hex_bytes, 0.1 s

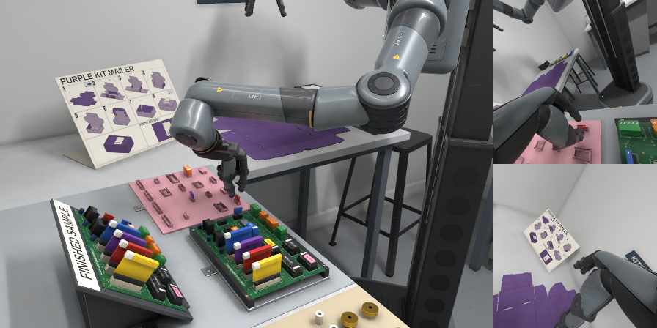R 63 103 1462, 0 100 0, -96 0 28, 96, tips 17 -13 122, 29 106 123, 6 107 125, -18 107 121. L -25 442 860, 8 100 3, -47 7 -88, 4, tips 17 -32 124, 25 -61 125, 6 -44 75, -13 -40 67. Base. Camera 1342, 0 41 91, 100 0 0

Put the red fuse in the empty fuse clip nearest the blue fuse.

8008008008008008000008008008008008008008008008008008008007FB7E8842800800800F5D800800800800800800800800800800800800800800800
